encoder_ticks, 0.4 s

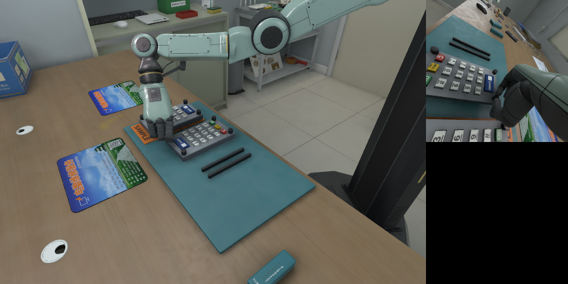R joints 4 57 33 34 -97 -99, 748 56 40, 1 -4 -100, -13 99 -4, 0, tips 22 42 129, 24 70 131, 8 53 90, -13 48 80. Torso joints 531. Base. Camera 656 705 522, -6 -78 -62, -100 9 -2
2098,2699,2428,2435,943,919,0,22,42,129,24,70,131,8,53,90,-13,48,80,531,0,0,2048

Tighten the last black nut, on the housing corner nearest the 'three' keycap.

2116,2574,2672,2463,976,1164,0,23,45,126,25,65,129,8,52,86,-13,48,75,531,0,0,2048
